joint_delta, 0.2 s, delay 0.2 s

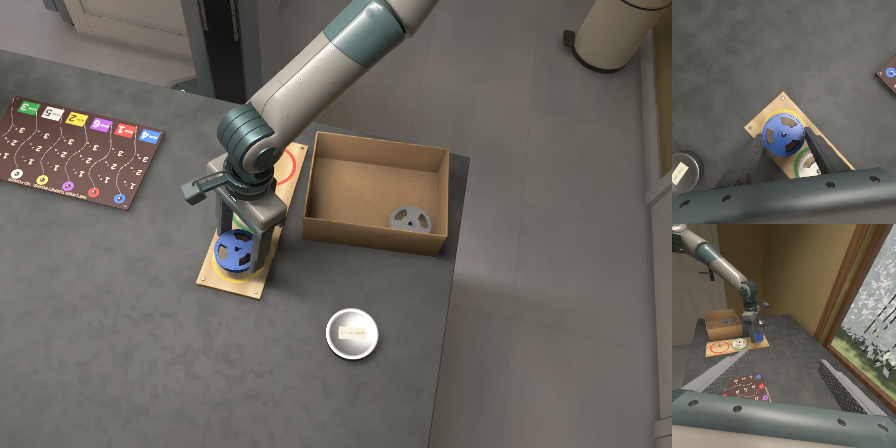R joints 62 19 -21 116 -103 88 0, 608 -5 1164, 33 84 -43, 94 -35 3, 128. L joints -46 128 28 104 -71 51 8, 607 420 907, 16 -7 -98, -42 -91 -1, 74. Torso joints 631. Camera 947 667 1758, -46 -12 -88, -38 92 7

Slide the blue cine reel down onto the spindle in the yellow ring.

R500500500499500500499500 L489501498500494489503490
